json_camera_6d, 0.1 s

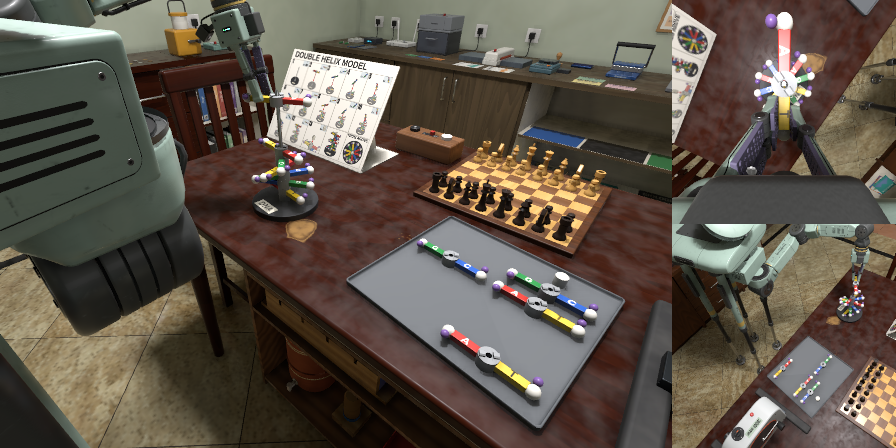R -159 -273 749, 23 84 50, -22 54 -81, 13. Base. Camera 461, 1 -83 -56
{"arm": {"position": [-0.159, -0.273, 0.749], "rotation": [0.947, -0.080, -0.311, -0.221, 0.544, -0.810], "gripper": 0.013}, "base": [0.000, 0.000, 0.000]}

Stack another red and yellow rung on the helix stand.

{"arm": {"position": [-0.160, -0.240, 0.771], "rotation": [0.946, -0.080, -0.313, -0.221, 0.544, -0.810], "gripper": 0.000}, "base": [0.000, 0.000, 0.000]}
